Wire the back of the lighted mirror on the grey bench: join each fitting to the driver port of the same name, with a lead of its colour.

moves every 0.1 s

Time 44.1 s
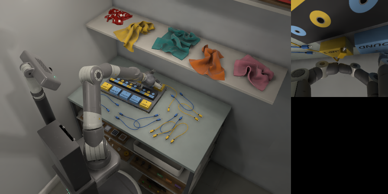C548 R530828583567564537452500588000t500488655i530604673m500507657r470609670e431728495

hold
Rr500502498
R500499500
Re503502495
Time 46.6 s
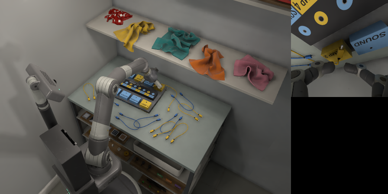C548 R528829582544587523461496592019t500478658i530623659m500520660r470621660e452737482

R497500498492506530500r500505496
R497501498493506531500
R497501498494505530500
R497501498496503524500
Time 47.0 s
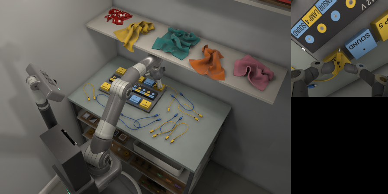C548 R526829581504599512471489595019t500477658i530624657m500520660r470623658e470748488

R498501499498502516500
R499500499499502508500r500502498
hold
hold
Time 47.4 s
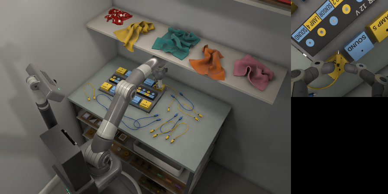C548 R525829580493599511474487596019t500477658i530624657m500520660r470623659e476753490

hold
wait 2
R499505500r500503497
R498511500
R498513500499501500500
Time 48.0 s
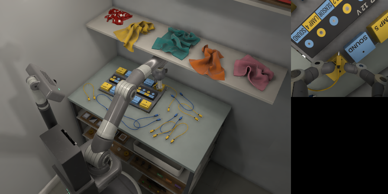C548 R524831580493599511474487596019t500477658i530624657m500520660r470623659e476753490

R499511500
R500507500500500500500
hold
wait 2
Rt500500501
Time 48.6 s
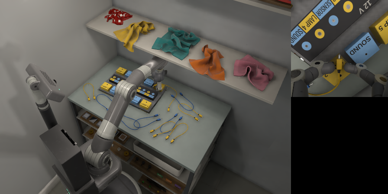C548 R524834580493599511475488596019t500478657i530624657m500520660r470622659e476754491

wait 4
Rt500499502
hold
Rt500504501m500495500r500502498
hold
Rt500505500m500495500
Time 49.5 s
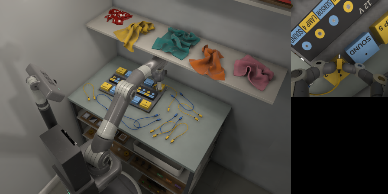C548 R524834580494599511475488596012t500481658i530624657m500516660r470622660e476754491

Rt500504500m500495500
Rt500498500m500499499
Rt500502498i500498502m500492495r500501499
Rt500506496i500494505m500486491r500498502
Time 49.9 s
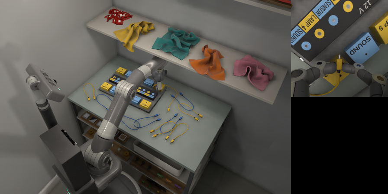C548 R524834580493599511475488596009t500482657i530624657m500514660r470621660e476754491

Rt500510495i500492507m500483490r500494505
Ri500492506r500492506
Rt500510495i500492506m500484491r500492506
Rt500510495i500492506r500493505
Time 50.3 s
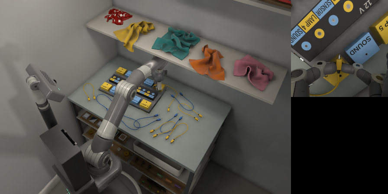C548 R524834580493599511475488596006t500483656i530614666m500512658r470612667e476754491

Ri500492505r500493504
Ri500492505
Rr500495503
Ri500493504m500484492r500493504
hold
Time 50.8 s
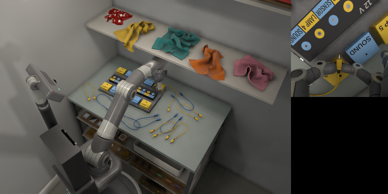C548 R524834580493599511475488596006t500483656i530604672m500512659r470604672e476754491

hold
Ri500509494r500508495
Ri500511493r500511493
Ri500511493r500511493
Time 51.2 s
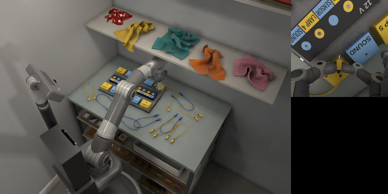C548 R524834580493599511475488596006t500483656i530607670m500512659r470606671e476754491

Ri500511492r500511493
Ri500511492r500511492
Ri500510492r500510492
Ri500509493r500504497
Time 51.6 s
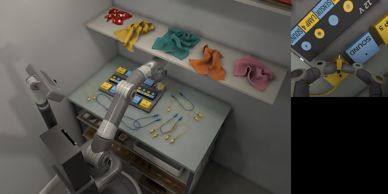C548 R524834580493599511475488596006t500483656i530619662m500512659r470618663e476754491

Ri500506495r500504497
hold
hold
R500498500500500499500
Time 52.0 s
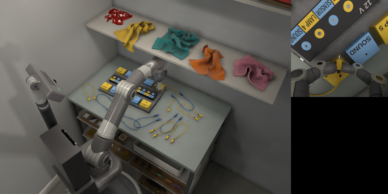C548 R524834580494599511475488596006t500483656i530626655m500512659r470621661e476754491

R501495501501500498500
R503491502502500492500
R506489502502501486500e477484496
R507489504503501478500
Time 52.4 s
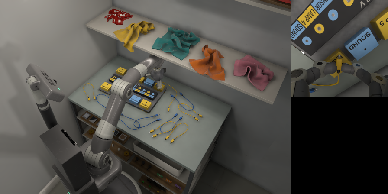C548 R527831581509599513474490596006t500483657i530626656m500512659r470621661e470750489

R509492505504500472500
R511494505505500469500
R512495505506499467500
R510497506506499469500
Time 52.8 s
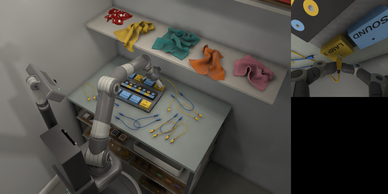C548 R533828583552583519471496595006t500483657i530626656m500512659r470621661e453741487

R508498505505498472500
R506499504504498479500
R503500503503499486500
R502500501502499492500
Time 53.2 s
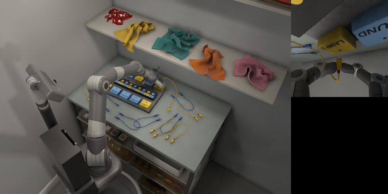C548 R536828585572565524468500595006t500483657i530626656m500512659r470621661e440742491

R501500501
hold
hold
hold
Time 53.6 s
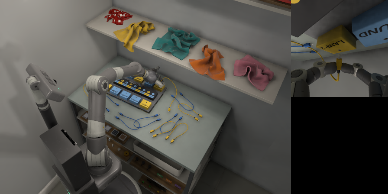C548 R536827585572564525468500595006t500483657i530626656m500512659r470621661e438742491

R499503500i500502498r500502498
R498506500t500506497m500490495
R498507500
R499506500i500502498r500502498
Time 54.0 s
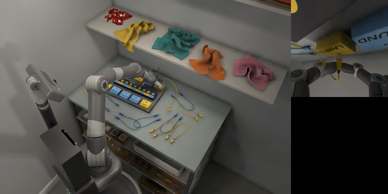C548 R535830585573564525468500595007t500483657i530627654m500513659r470619662e437743492

R500504499r500502498
hold
R497501499
R496501499
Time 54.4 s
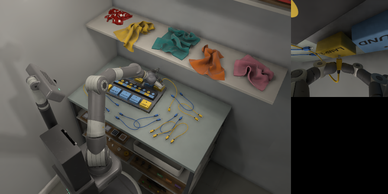C548 R535830585573564525468500595007t500483657i530629653m500513659r470617663e437743492

R495501498
R495500498
R495500498
R496500498
